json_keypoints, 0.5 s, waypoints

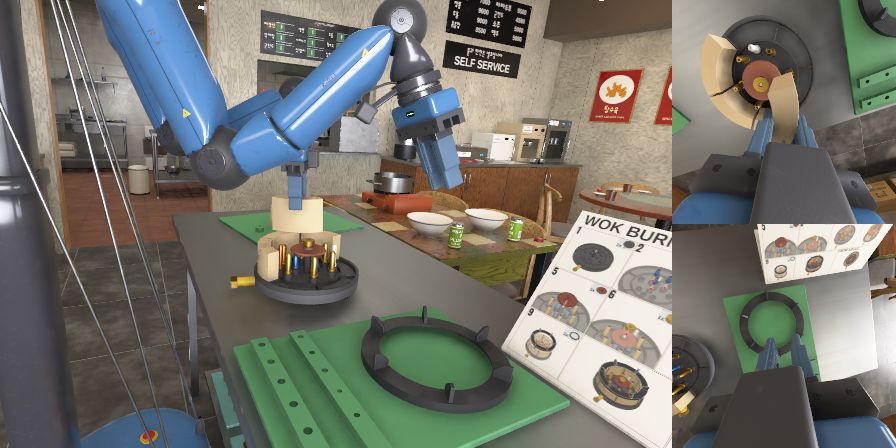R 505 -478 1144, 34 -22 -91, -4 -98 22, 22. L 408 -141 1035, 4 -4 -100, -55 -84 1, 31. Base. Camera 90 -918 1226, 46 85 -27, 89 -45 7
{"right": {"points": [463.8, -452.1, 1254.1, 506.0, -457.7, 1140.0, 504.3, -498.4, 1149.0]}, "left": {"points": [403.3, -136.3, 1155.2, 393.6, -161.8, 1035.6, 421.4, -119.4, 1035.1]}, "base": [0.0, 0.0, 0.000]}

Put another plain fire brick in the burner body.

{"right": {"points": [463.7, -452.2, 1254.1, 505.9, -457.4, 1139.9, 504.2, -498.6, 1149.0]}, "left": {"points": [384.3, -194.4, 1079.2, 378.0, -202.2, 959.2, 390.8, -186.3, 959.2]}, "base": [0.0, -0.2, 0.000]}
